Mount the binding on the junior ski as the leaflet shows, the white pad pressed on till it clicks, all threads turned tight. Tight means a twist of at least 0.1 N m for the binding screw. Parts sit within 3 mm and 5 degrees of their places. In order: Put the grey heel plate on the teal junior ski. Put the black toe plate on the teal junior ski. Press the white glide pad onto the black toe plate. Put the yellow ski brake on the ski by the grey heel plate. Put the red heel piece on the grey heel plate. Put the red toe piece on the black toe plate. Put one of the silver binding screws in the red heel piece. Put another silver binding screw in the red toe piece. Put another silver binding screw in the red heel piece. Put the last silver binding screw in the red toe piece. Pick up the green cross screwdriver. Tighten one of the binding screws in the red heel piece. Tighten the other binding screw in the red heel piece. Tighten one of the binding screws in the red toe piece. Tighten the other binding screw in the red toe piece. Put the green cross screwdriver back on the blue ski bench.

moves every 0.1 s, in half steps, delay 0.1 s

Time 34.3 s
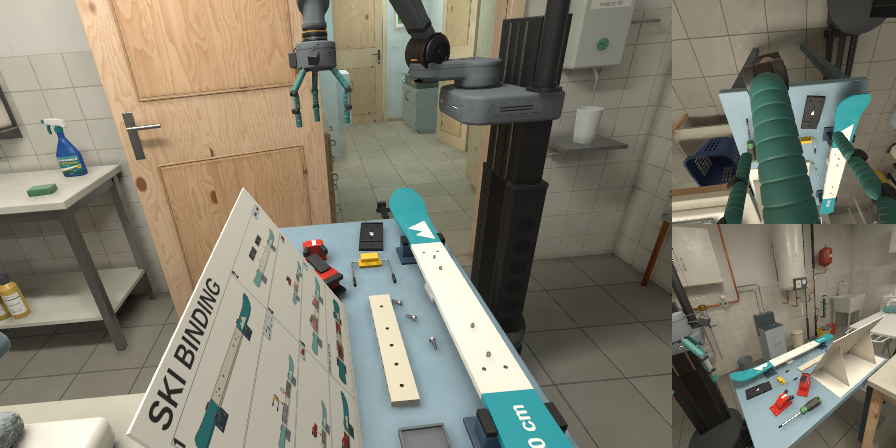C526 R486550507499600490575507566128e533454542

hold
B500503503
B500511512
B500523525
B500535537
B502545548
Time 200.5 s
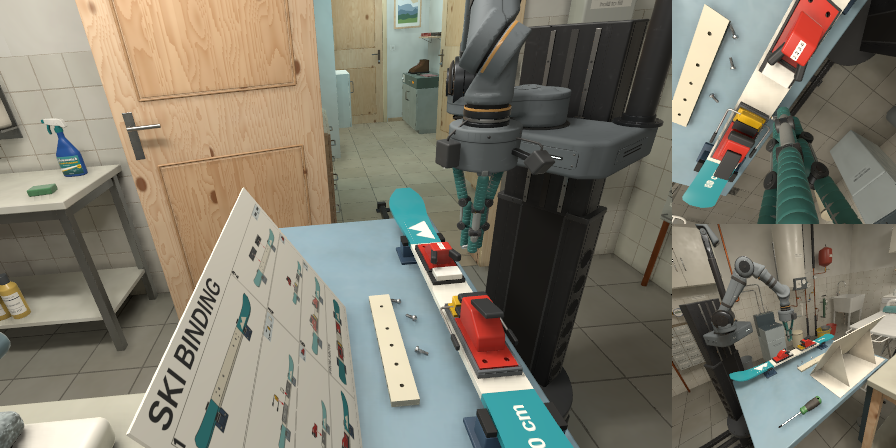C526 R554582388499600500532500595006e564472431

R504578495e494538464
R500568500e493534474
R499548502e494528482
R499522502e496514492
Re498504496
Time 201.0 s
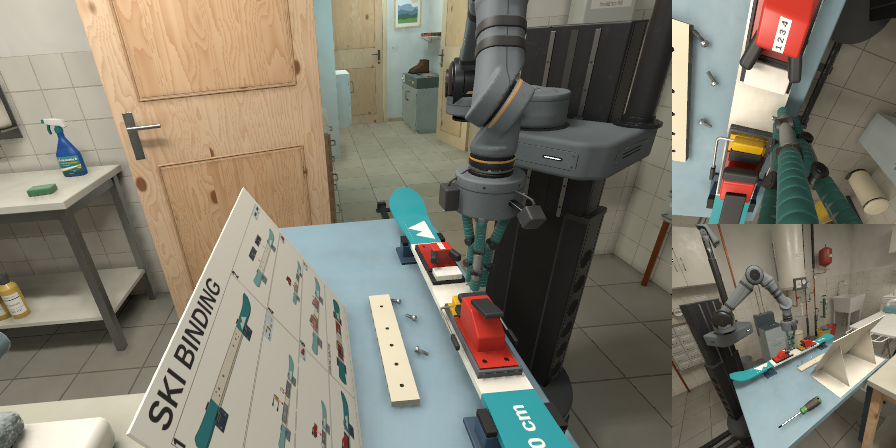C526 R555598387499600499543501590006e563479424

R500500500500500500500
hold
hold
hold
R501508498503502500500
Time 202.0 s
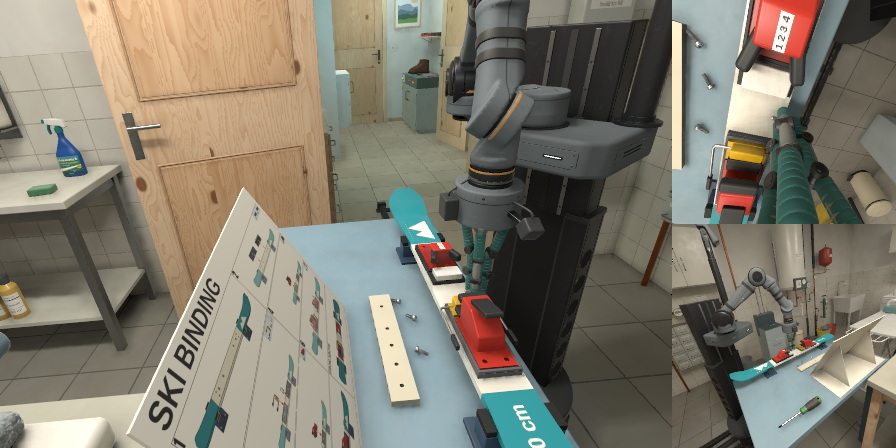C526 R555601386499600500544500590006e563481422

R500500500500500500513
hold
hold
hold
hold
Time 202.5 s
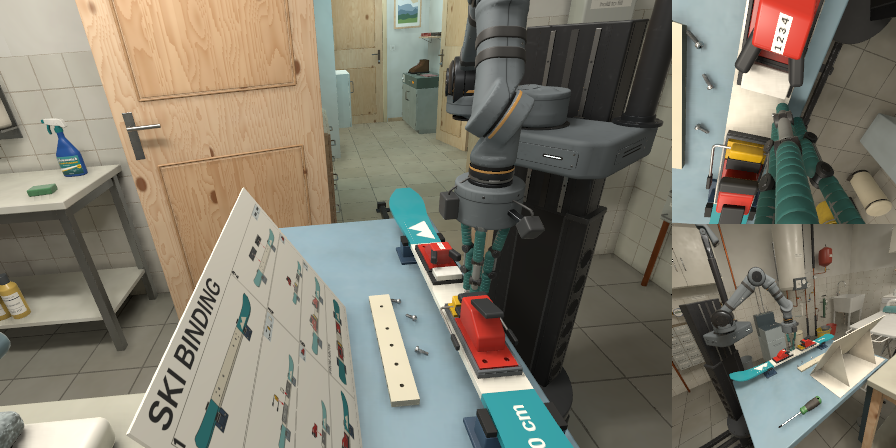C526 R555601386499600500544500590019e563481422

hold
hold
hold
hold
R500478500
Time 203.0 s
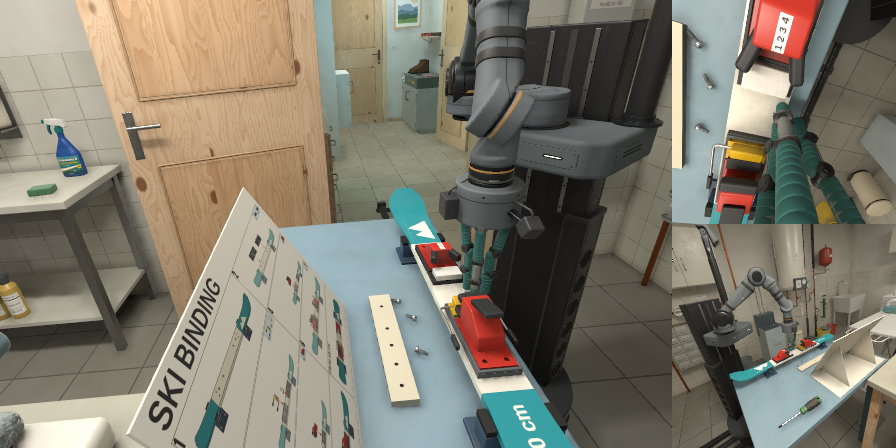C526 R555601386499600500544500590019e563481422

R500452500
R501424498500494503500
R503412500502484507500
R503432500503458518500
R504466501507430529500
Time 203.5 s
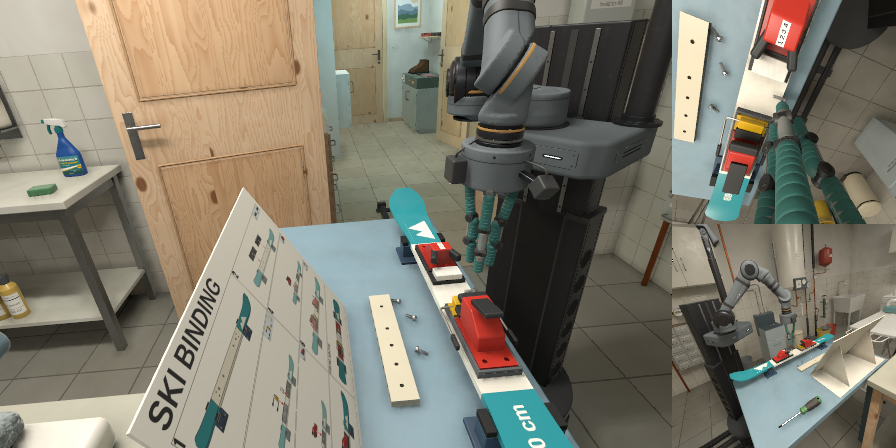C526 R555584386495600500536502593020e565472429

R506488499512418536500
R506496499516416537500
R506498499522418536500
R507500501528420539500
R506498499532422540500
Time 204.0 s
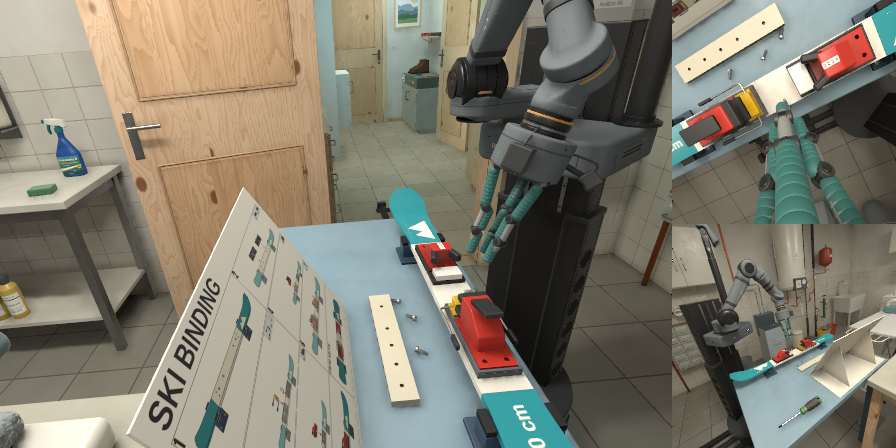C526 R556581387464593498463488592020e578469428

R506498499538424539500
R507498501543428539500
R507498501546432538500e562530460
R507496501551436539500
R506496502555438540500
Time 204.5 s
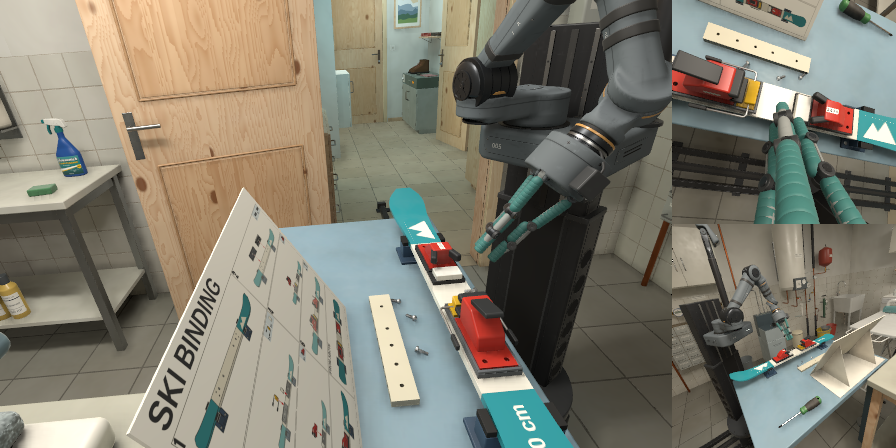C526 R558581387435576496429441538020e593473419

R507496501559442541500
R507496501562448541500
R507496501566454539500
R507496501571458540500
R509496502572462542500
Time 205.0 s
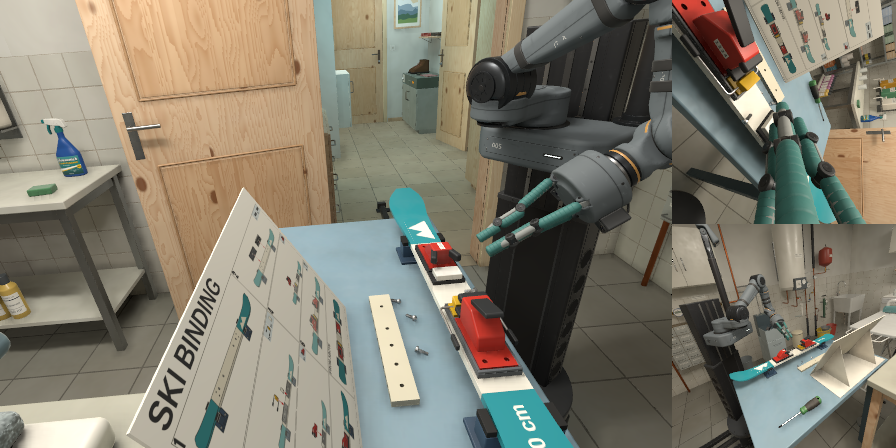C526 R560580387414550495455419462020e613485406

R510496500573466540500
R510494500576472540500
R509496502578478541500
R509504502578482541500
R510518500576488540500
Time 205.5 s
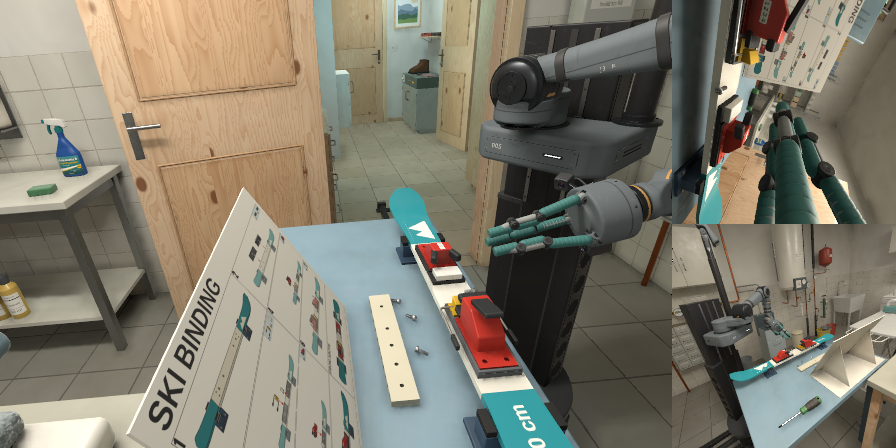C526 R562579387401515494500466406020e636509390

R507550501560494531500
R504580501540496520500
R500594500521498509500
R497590500
R487568500
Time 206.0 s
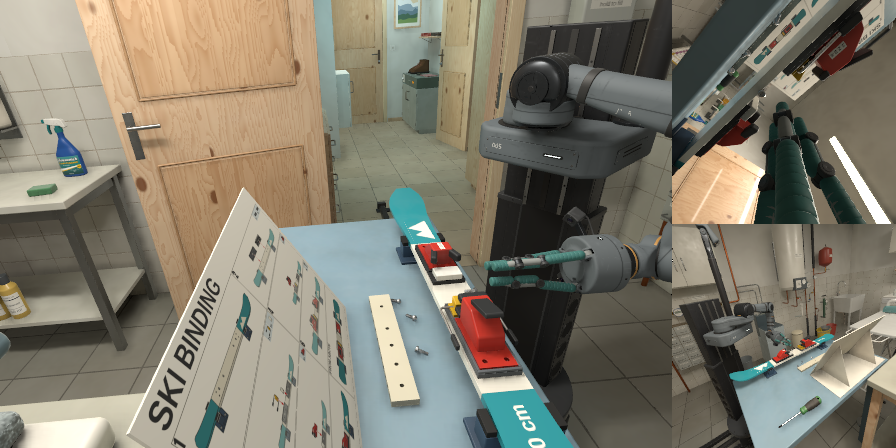C526 R564599387400498494506500400020e642541386

R483540499
R486518499
hold
hold
hold
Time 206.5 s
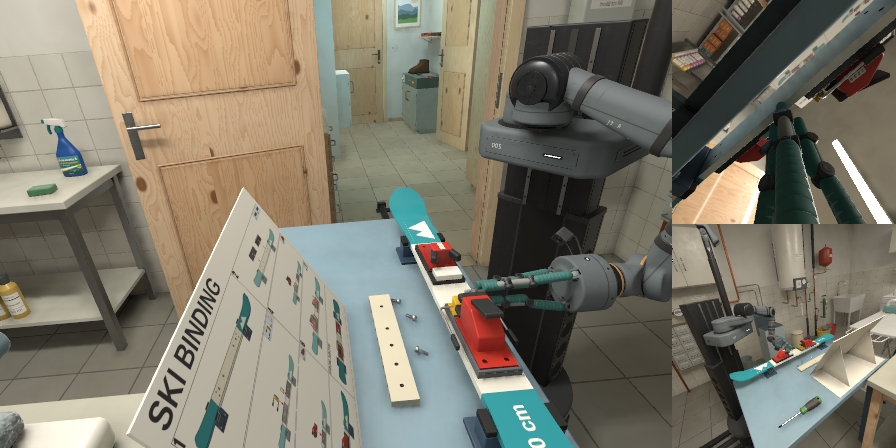C526 R561604387400500493507500400020e639546386

R493500502501500498497
R486498501
R483498502
R487500500
R493500499
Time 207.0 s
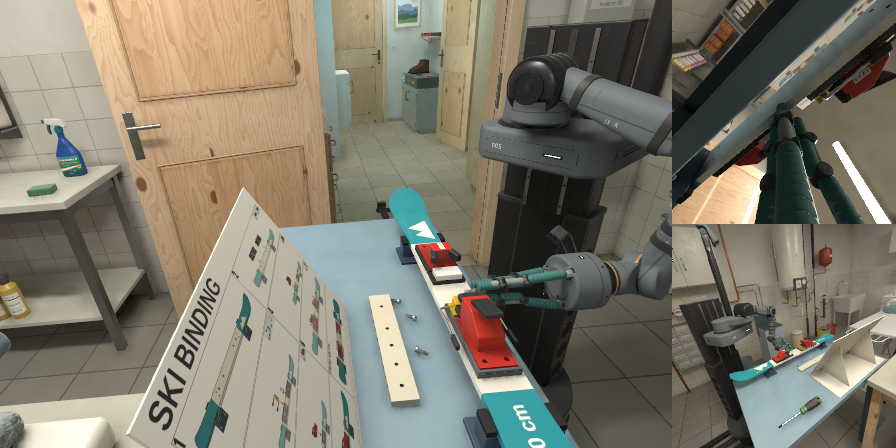C526 R558604388400501493507500400017e636545385

hold
hold
R500500500500500500483
hold
hold
hold
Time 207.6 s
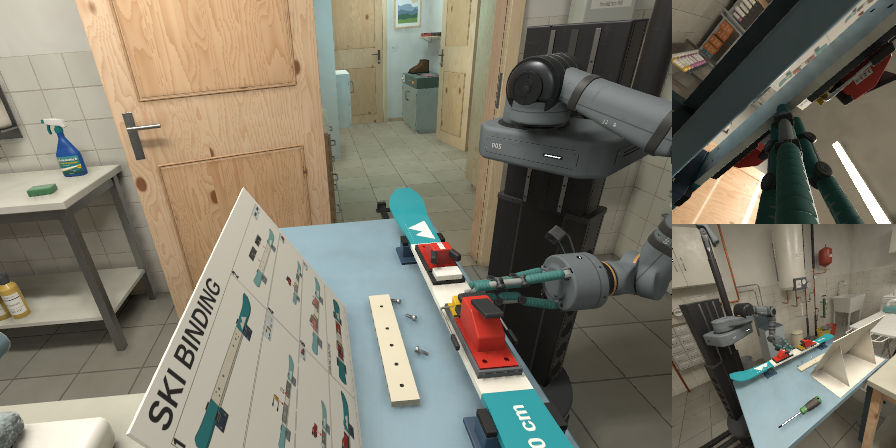C526 R558604388400500493507500400011e636545385

hold
hold
hold
hold
R502480501
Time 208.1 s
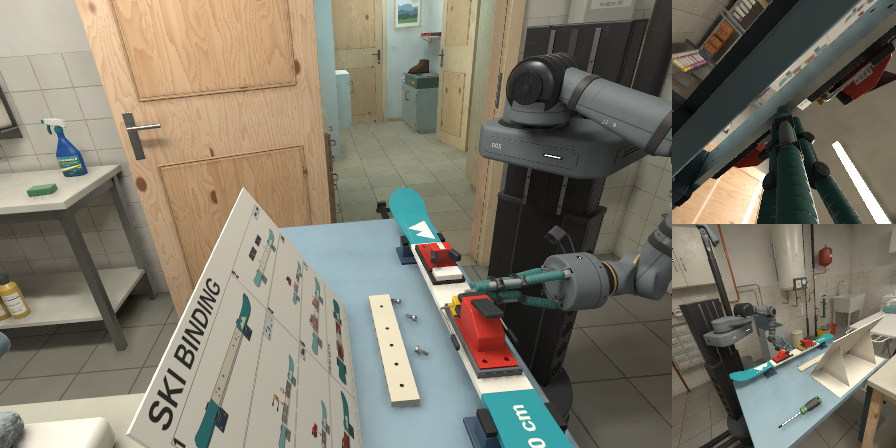C526 R558604387400500493507500400009e636545385

R503454500
R503428500
R501408498
R500398497498500499500
R499398494497500495500
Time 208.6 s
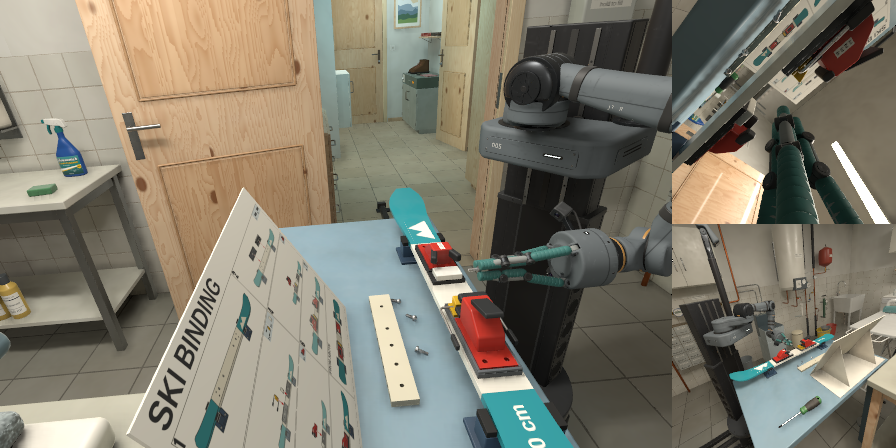C526 R558587387400502493507500400009e637524384

R496416483490502487500
R493438471486504476500
R492464460482506465500
R491482454478510458500
R491494451476512454500
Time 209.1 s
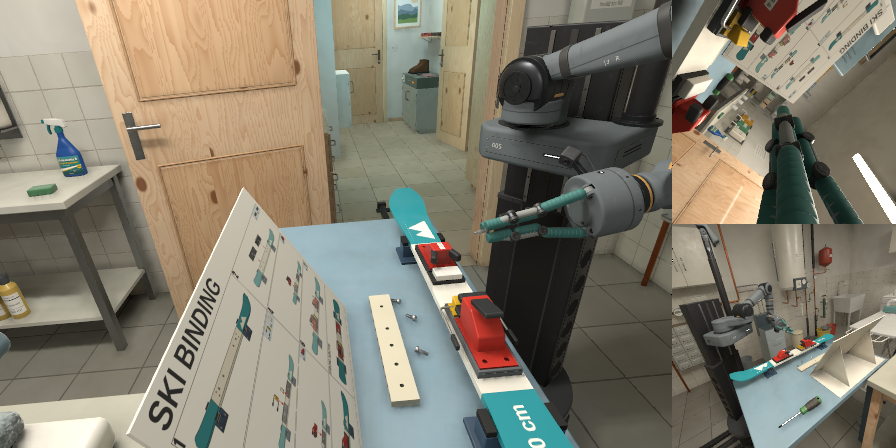C526 R557570380403525495502487401009e622490391

R492502450476514451500
R494506448478516451500
R494506448480518449500
R494506448480520449500
R495506446482522449500
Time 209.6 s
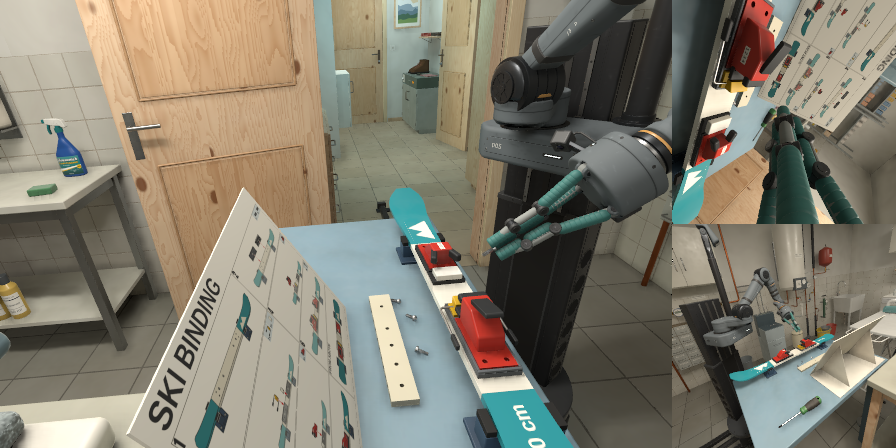C526 R555570368421561500479473406009e605475399

R495504446486524452500
R495504446487526450500
R497504448488528451500
R497504448491530451500
R498506449496530452500
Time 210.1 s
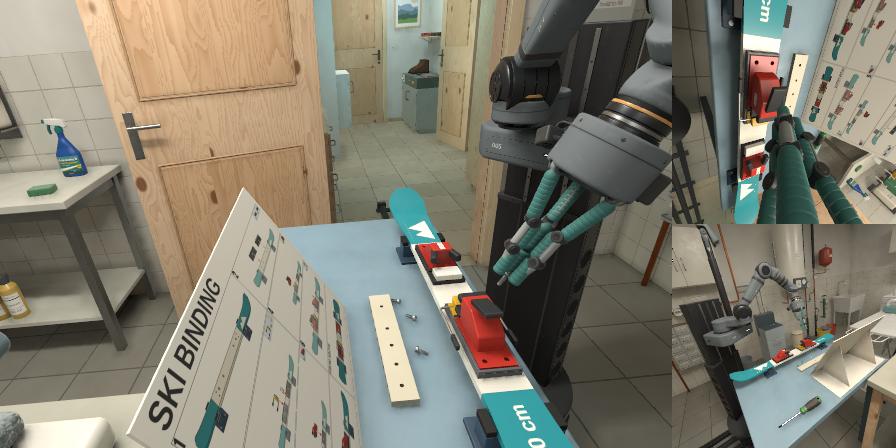C526 R553571354457590504446478419009e588472400

R498512449497530453500
R499536455499528457500
R501560464501524464500
R501576483501514480500
R503580500
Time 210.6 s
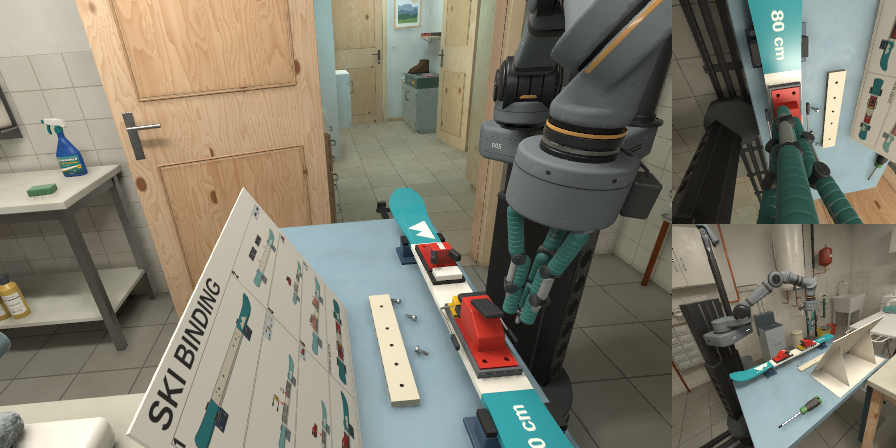C526 R552579341499600509422505438009e571491387

R504564514
R505544519
R501522514
hold
hold
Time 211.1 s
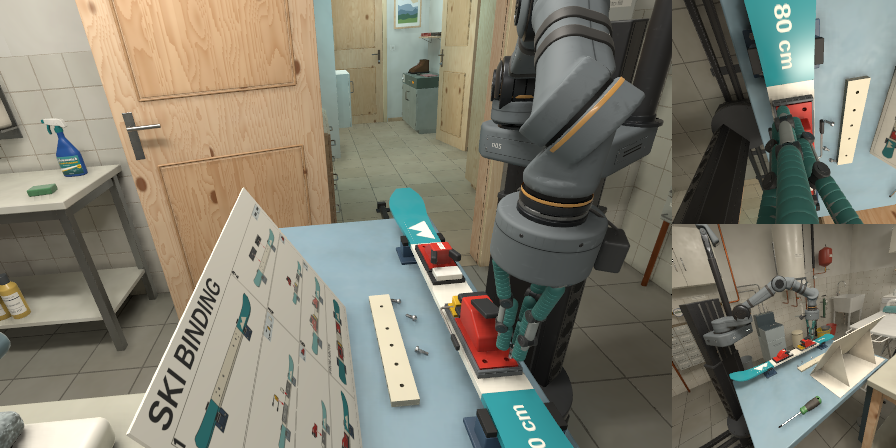C526 R552591343499600509421505439009e569493387

hold
hold
hold
R501506506
R500512510
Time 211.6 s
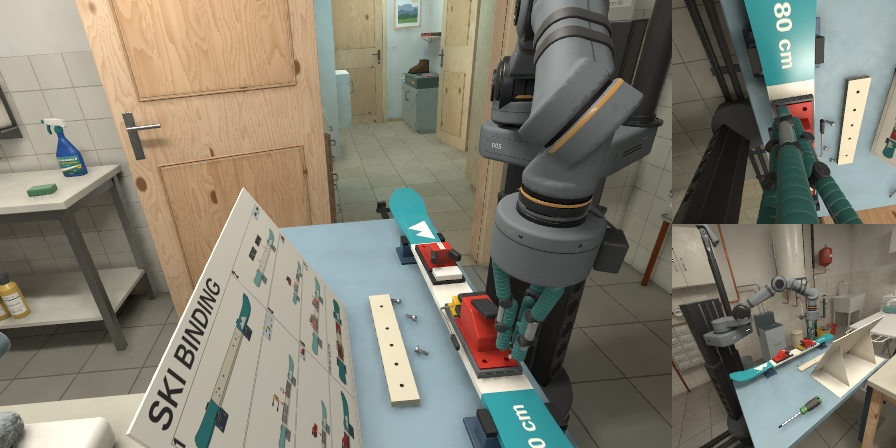C526 R552591343500600509421505439009e569493387

R498514509
R497514503
R500516500
R500516500
hold
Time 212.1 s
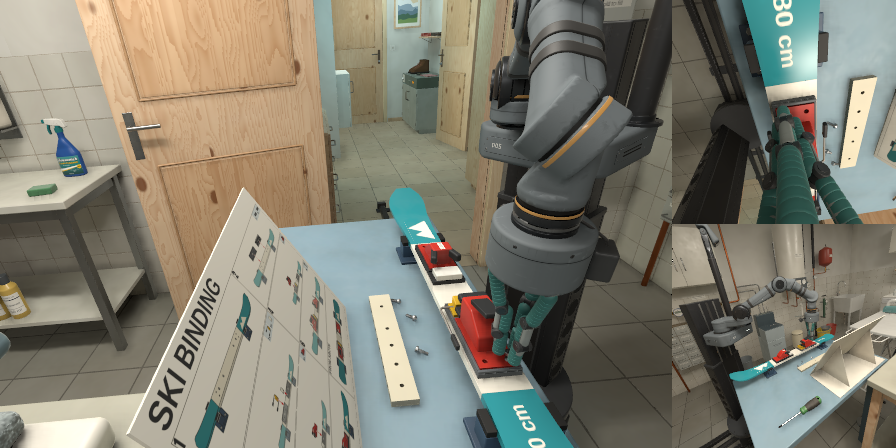C526 R552596345500600509421505439009e569494387

hold
hold
R500500500500500500510
R500500500500500500506
hold
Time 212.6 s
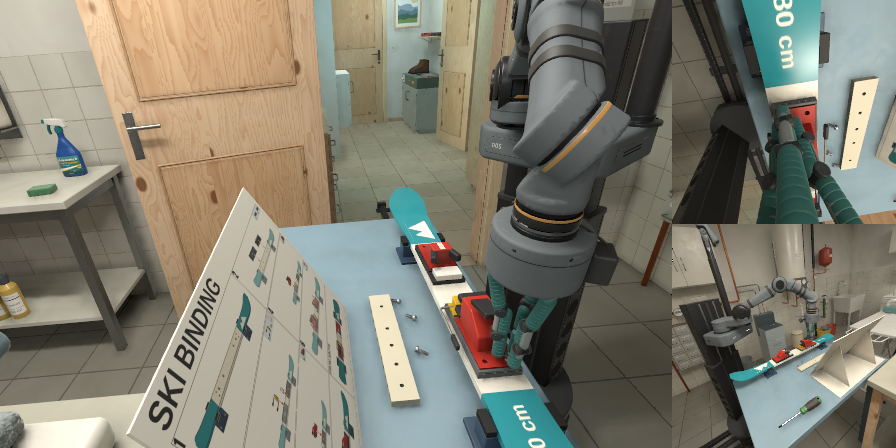C526 R552596345500600509421505439013e569494387

hold
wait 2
R499480494
R502458488
R503434481
R500418482500502500500
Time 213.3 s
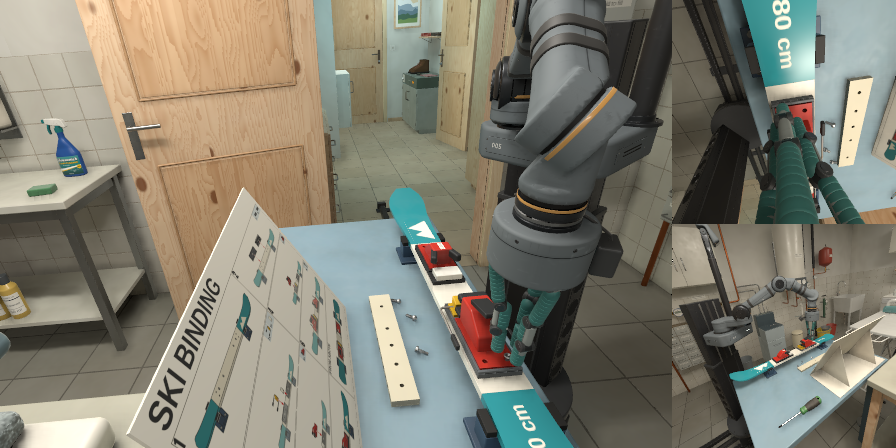C526 R552592343500600509421505439016e569493388

R486410499500510500500
R471418523499520502503
R446448549496534502500
R428482568493546502504
R419504573493552502500
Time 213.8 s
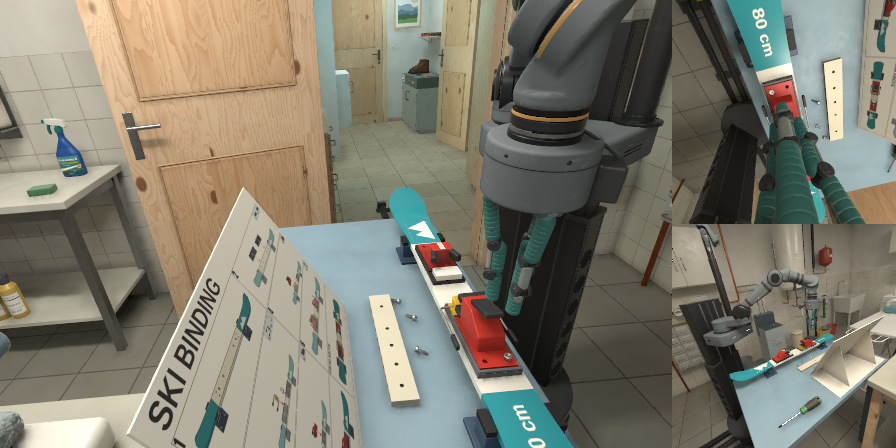C526 R544571348500600506411502455020e565481398

R424516570494552501500
R436542559496544499500
R450570547497532500500
R471592528497518500500
R490602510499508502500
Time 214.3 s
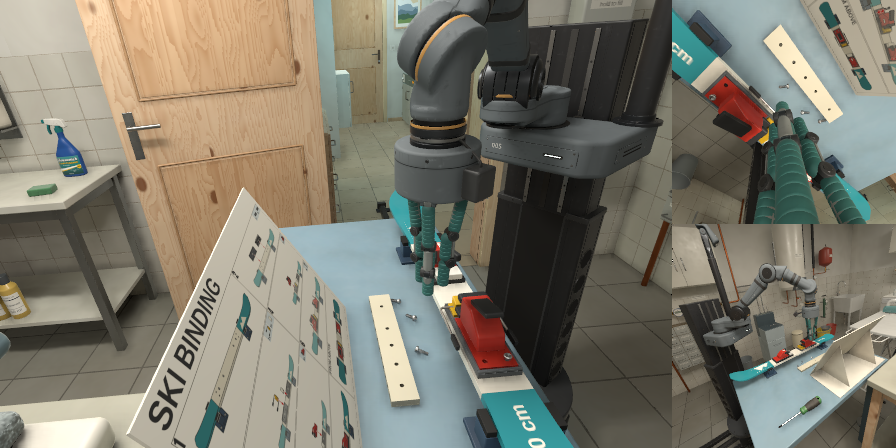C526 R527583364501600501400501492020e554481406

R499600502
R503592500
R501570498
R500548500
R501524498
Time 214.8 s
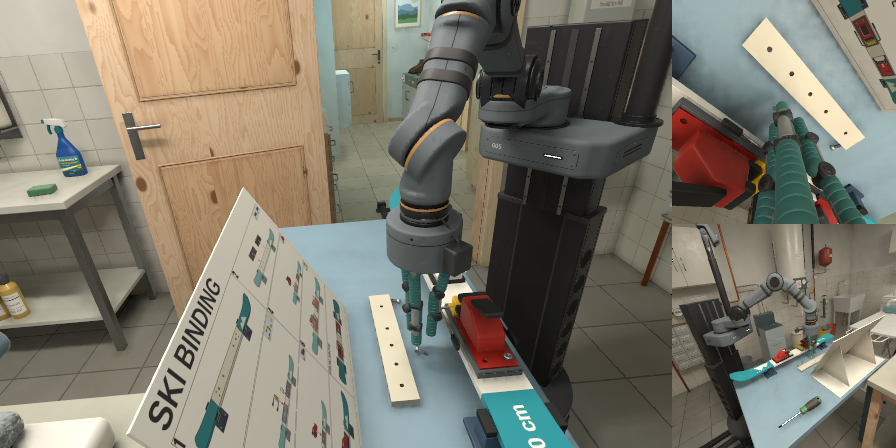C526 R526606365500600501400500495020e549492400

hold
hold
hold
R497510503
R496522505498500499500
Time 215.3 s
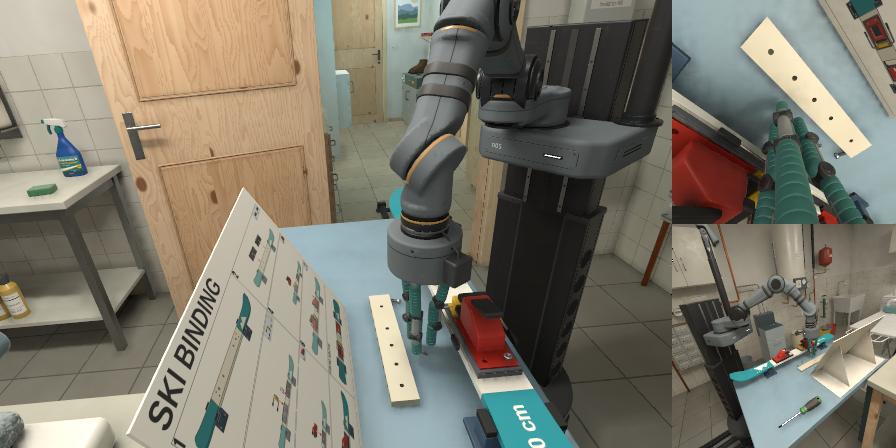C526 R526608365500600501400500494020e549493400

R497524503
R500520500
R501510498
R500506500
R498506499
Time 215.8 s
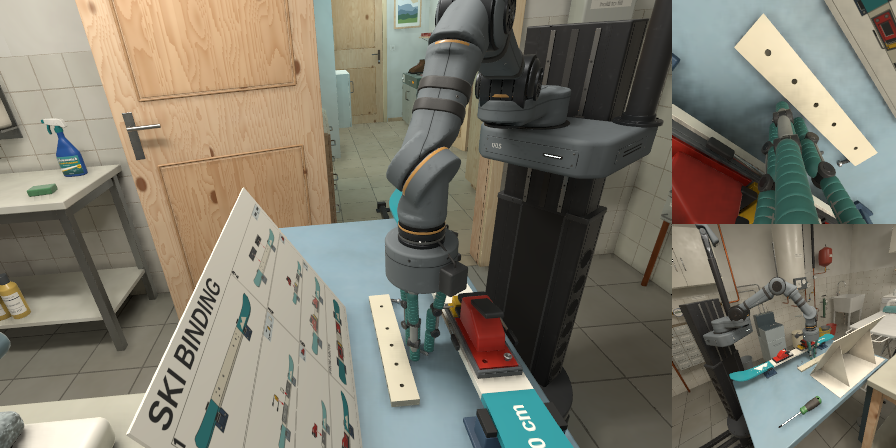C526 R526612366501600500400501494020e548496399

R498504499499500502479
hold
hold
hold
hold
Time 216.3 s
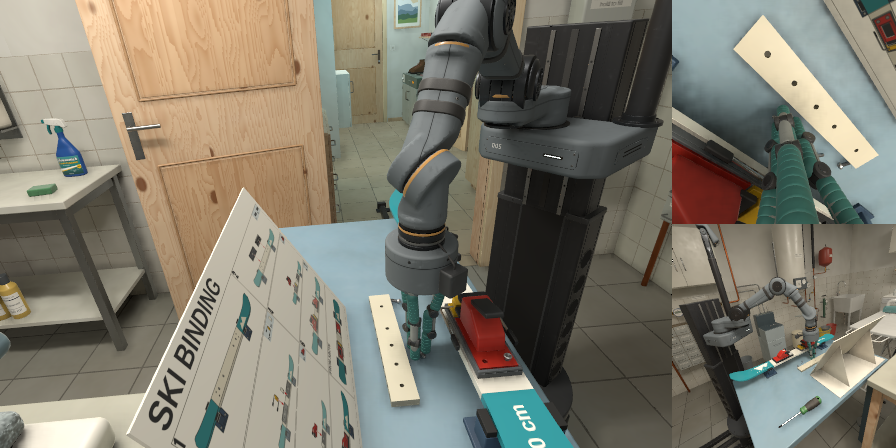C526 R526613365500600499400500494008e548496399

hold
hold
hold
hold
Re494508511
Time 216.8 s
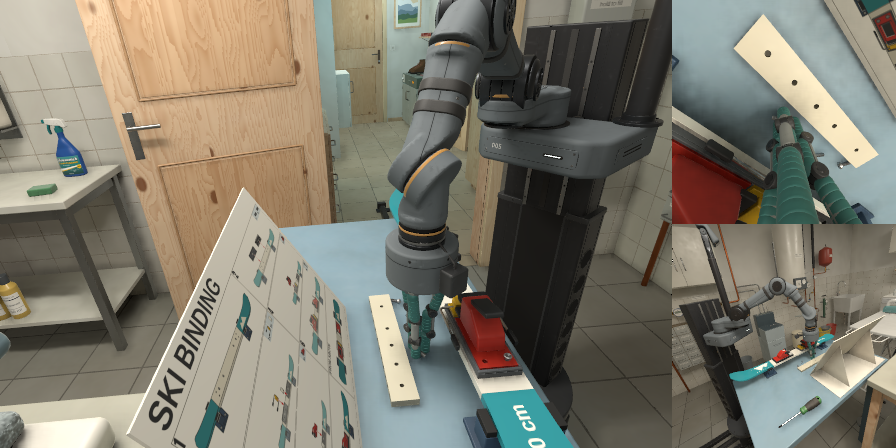C526 R526613365500600499400500494007e548496399

hold
Re492512516
Re491514521
Re493516518
Re494516516
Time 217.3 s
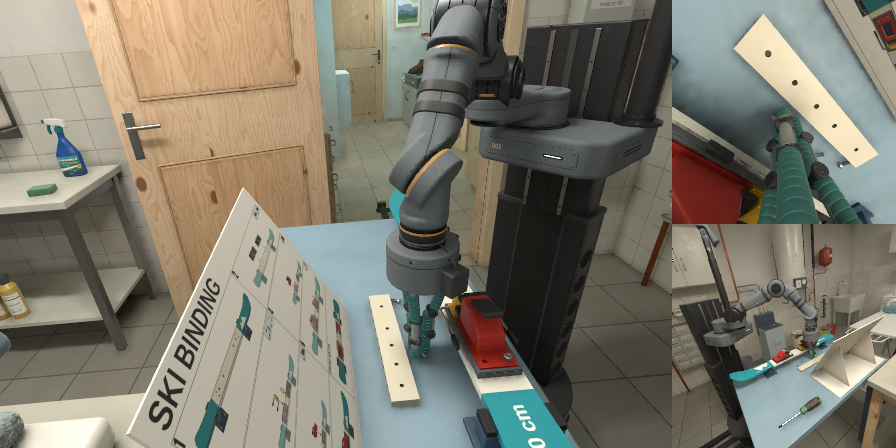C526 R526613365500600500400500494007e546499403

Re496516515
Re497512513
hold
R499500502500500500500
hold
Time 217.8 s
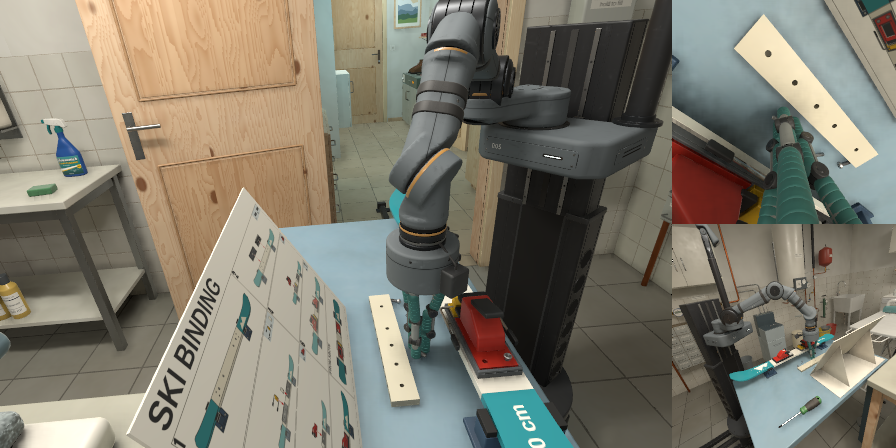C526 R526613365500600499400500494007e546500405

hold
R500480500
R500454503500504500500
R506428505500514500500
R512412507501524498500
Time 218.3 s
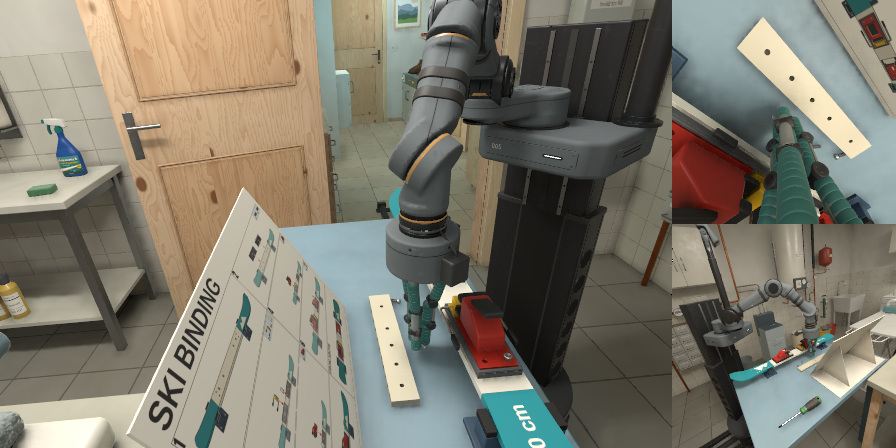C526 R526606366500600499400500497007e547497407

R517402511501534498500
R521402515503544500500
R529416521503560500500
R538436526503576500500
R544464529501586498500
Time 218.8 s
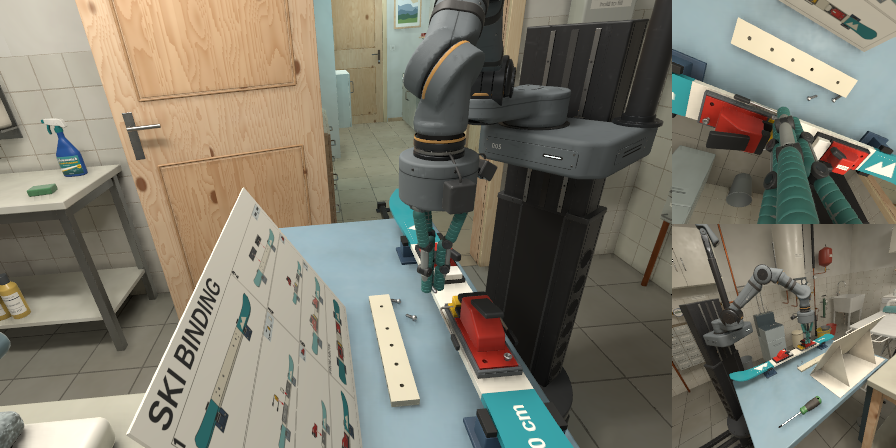C526 R533581370499600499411500546007e555477417

R543486530501588498500
R543496530501588498500
R543498530501588498500
R543500530503588500500
R543506530503586500500e519488518
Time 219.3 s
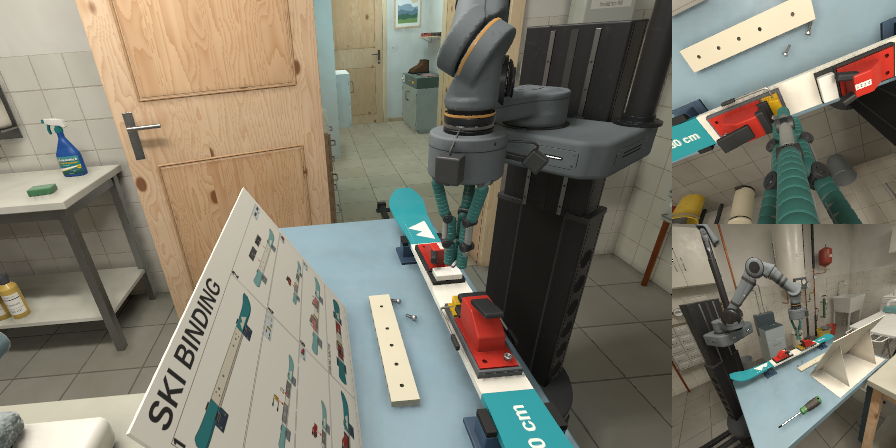C526 R545579379500600500474500596007e561470423

R541524529500586500500
R538546529500582500500
R532566524500568500500
R526576516500550500500
R515566510500530500500
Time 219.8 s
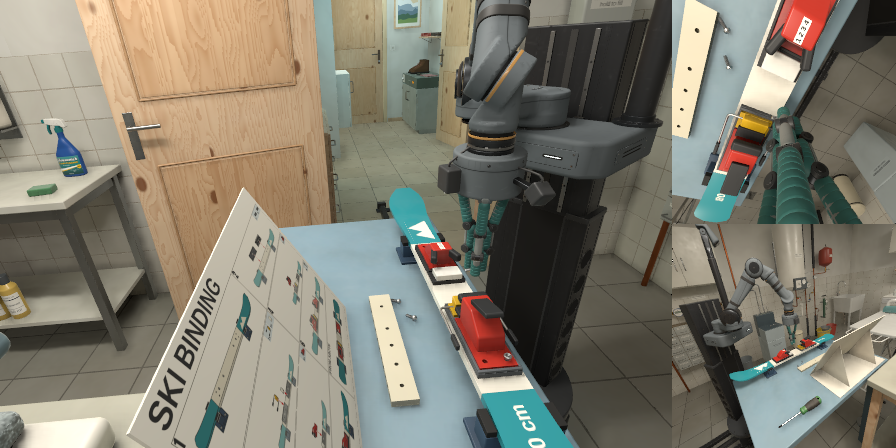C526 R554593385500600500539500592007e564472420

R505546507500512500500
R500522503498504499500
hold
R500500500
hold
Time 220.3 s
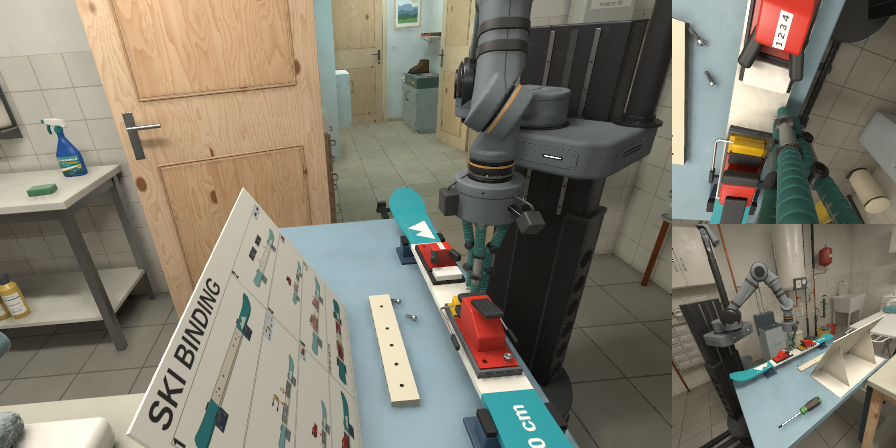C526 R555599386500600500544500590007e563476417

hold
R500506500
R500510503502500501500
R500512503
R500510500
hold
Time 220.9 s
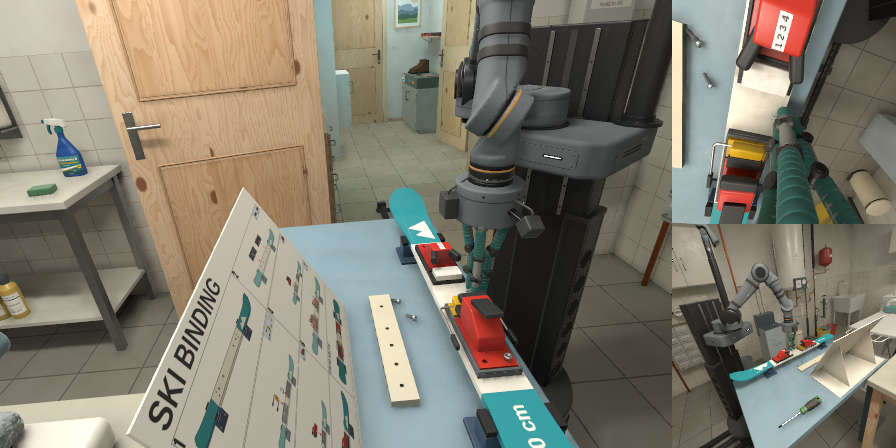C526 R555601386500600501544500590007e563477415

hold
hold
R500500500500500500513
hold
hold
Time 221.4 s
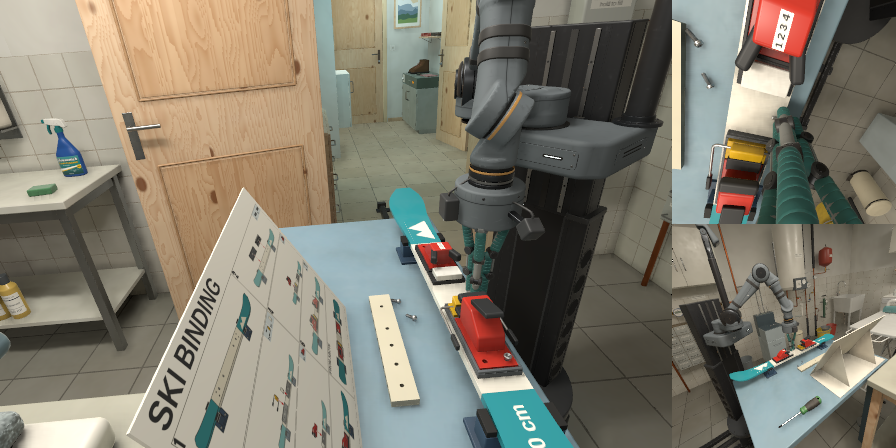C526 R555601386500600500544500590011e563477416

hold
hold
hold
R500502500
hold
hold
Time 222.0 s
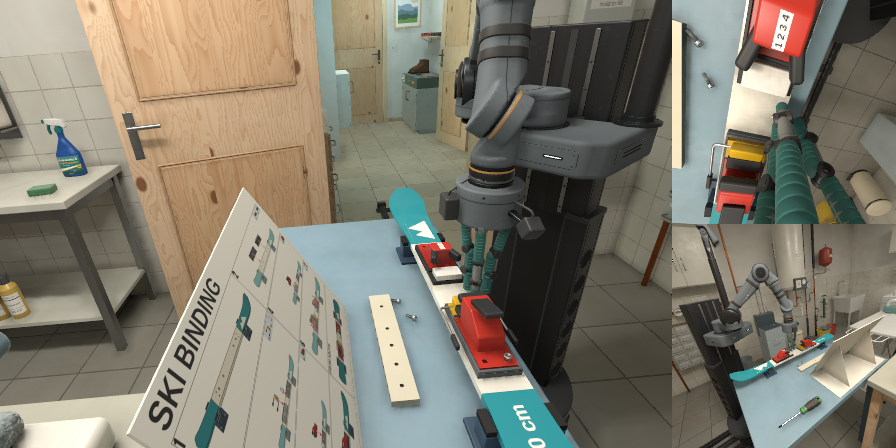C526 R555601386499600500544500590019e563477416

hold
hold
R500478500500494503500
R500454500501484506500
R503444500502460517500
R504452501505436528500
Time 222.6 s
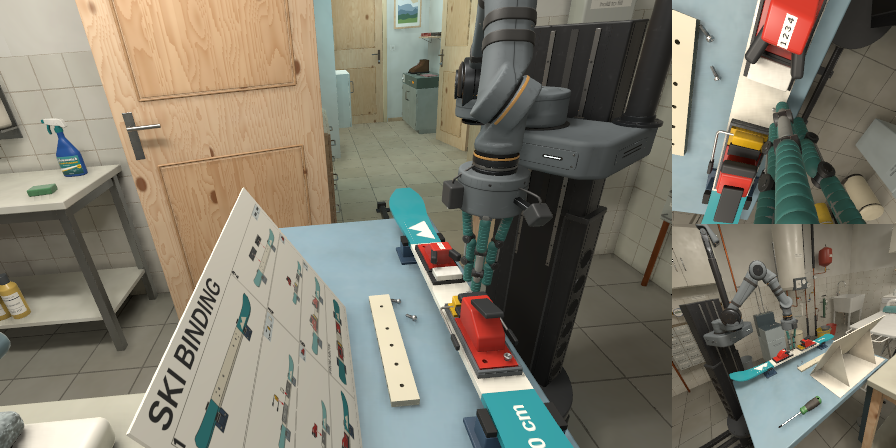C526 R555593386494600500531502595020e567471420

R506470499510422535500
R504490498516416537500
R506498499522416536500
R506498499526418537500
R507498498532420540500
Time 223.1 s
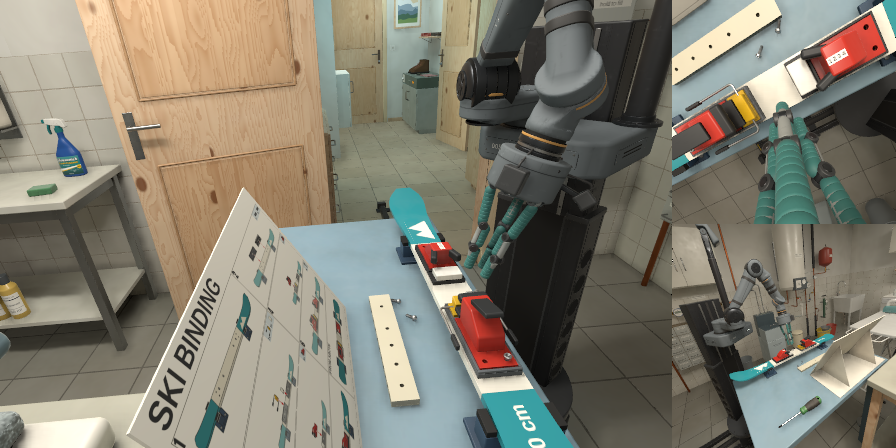C526 R556589386466594499465489593020e579469419

R507498501536422541500
R507498498542426540500
R506498499548430540500
R506496499552432541500
R508496499555436540500
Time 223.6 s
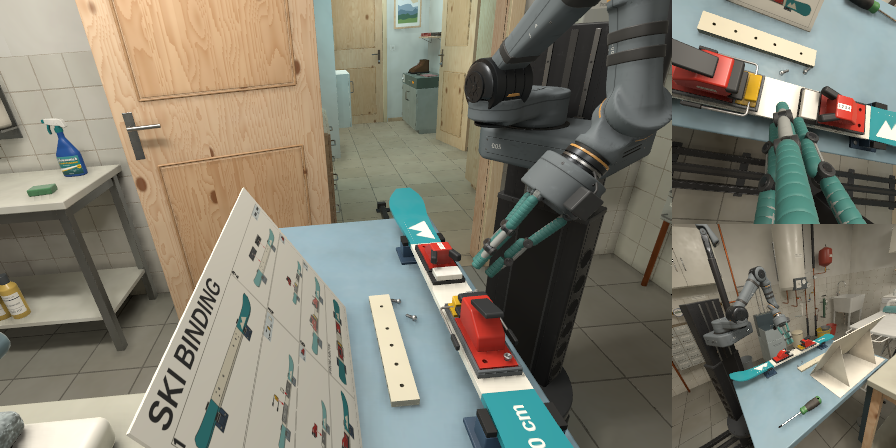C526 R558588386436577497429442539020e596475409

R508496499561442540500
R507496501563446540500
R507496501566450542500
R509496502569456542500
R510494500572462542500
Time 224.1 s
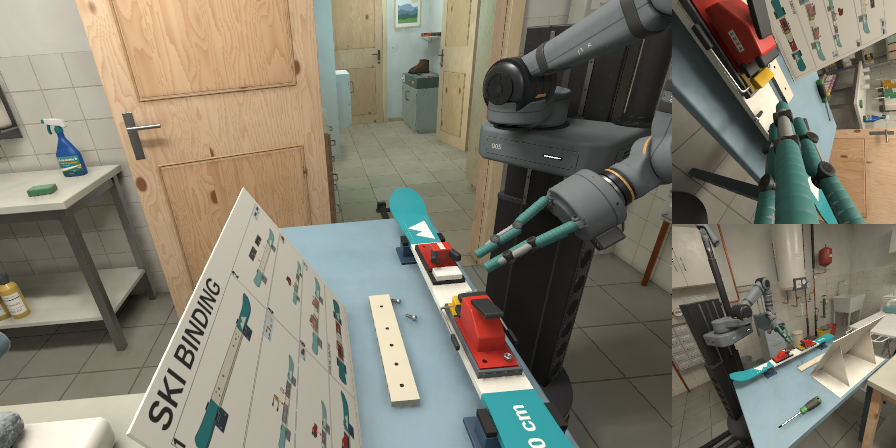C526 R560587386414550495455419462020e619490395

R510494500575466541500
R510496500578470541500
R509500502579476539500
R507516501577484538500
R508536499572488536500
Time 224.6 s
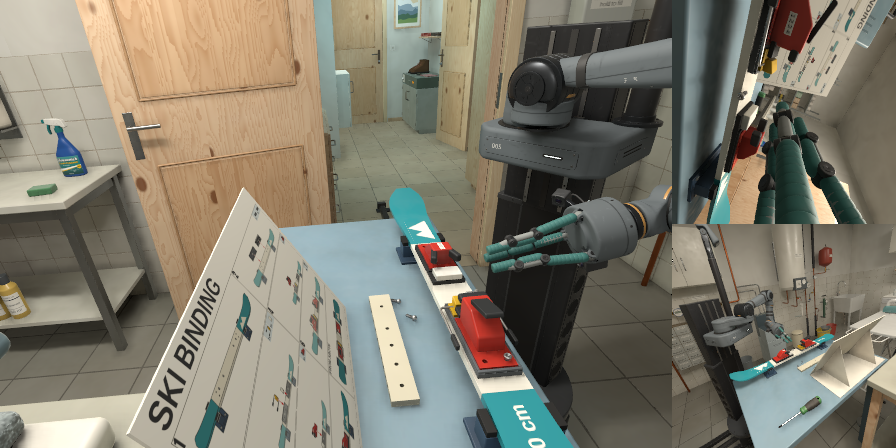C526 R562587387402519494498461408020e638512384

R507562501555492527500
R503578500537496518500
R492564501521498509500
R483540499510498503500
R487518500
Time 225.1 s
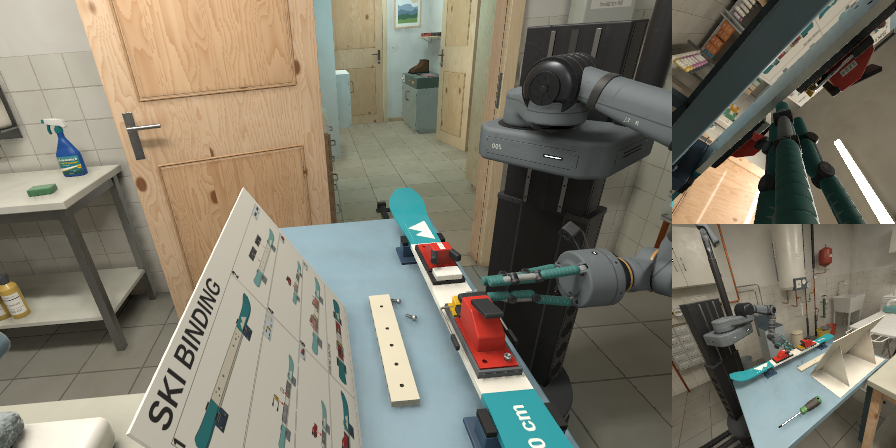C526 R562602387400500494506499400020e642543382

R494506501501500498500
hold
hold
R493500499500498500497
R484502497
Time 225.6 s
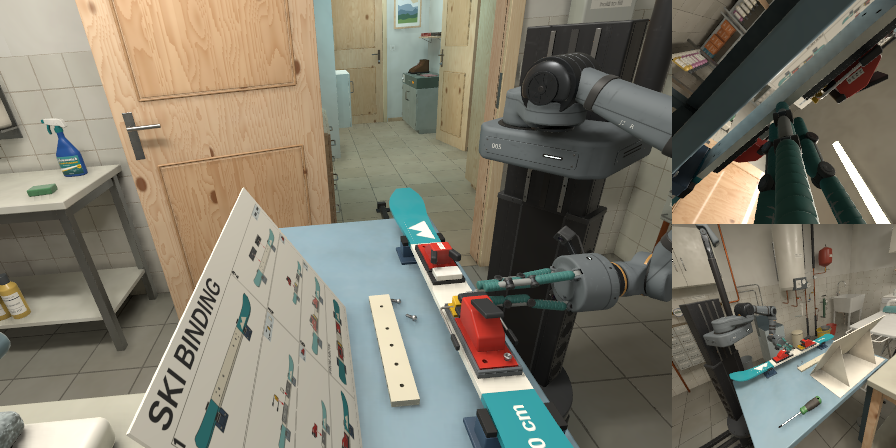C526 R561604387400501494506500400020e640545381

R484502497
R487500497
R493500499
R497500500
hold
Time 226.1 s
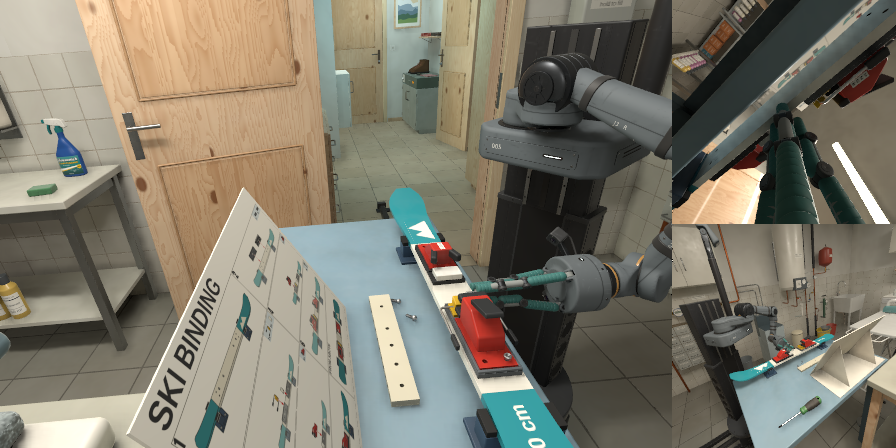C526 R558604386400500493507500400017e637546381

R500500500500500500483
hold
hold
hold
hold
hold
